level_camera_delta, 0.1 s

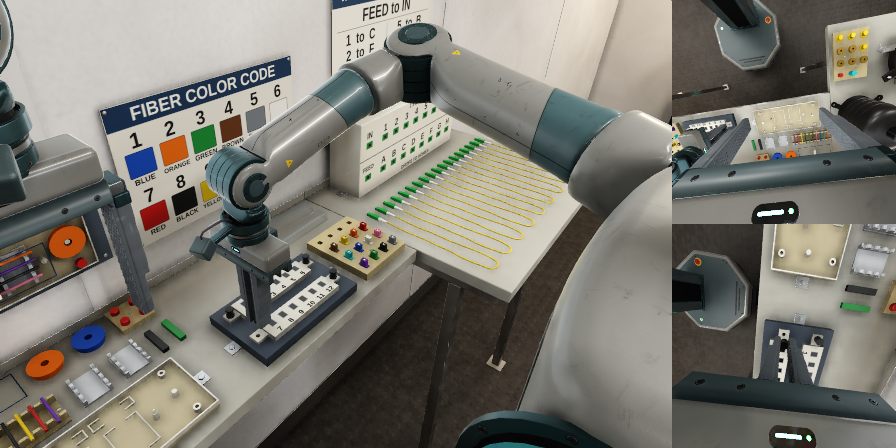R -126 560 551, 0 100 0, -77 0 64, 14. L -231 311 276, 0 100 0, -65 0 -76, 128. Base. Camera 627, 0 56 83, 100 0 0

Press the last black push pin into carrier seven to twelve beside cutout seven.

R497505493499500501486 L501500501500500500500 B500500500
